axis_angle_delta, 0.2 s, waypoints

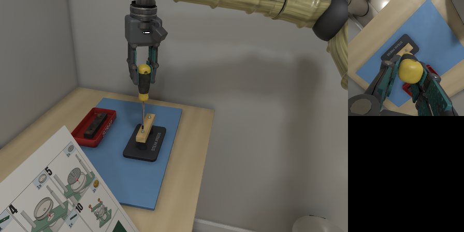R 729 -359 1063, 1 0 -100, 65 76 1, 31. Base. Camera 346 209 1360, 38 -76 -53, -88 -48 7

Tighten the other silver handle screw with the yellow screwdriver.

position: -0.1 0.0 -0.7; rotation: 0.26 0.34 -0.90 0.1; gripper: 2.2
base: 0.0 0.0 0.0
